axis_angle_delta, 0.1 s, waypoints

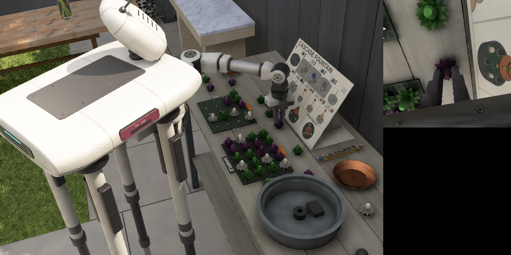R 703 -149 862, 0 0 -100, 87 -49 0, 16. Base. Camera -524 -981 1959, 53 60 -60, 69 -72 -10

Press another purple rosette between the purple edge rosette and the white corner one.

position: 0.0 0.0 0.0; rotation: -0.70 0.16 -0.69 0.1; gripper: 0.3
base: 0.0 0.1 0.0
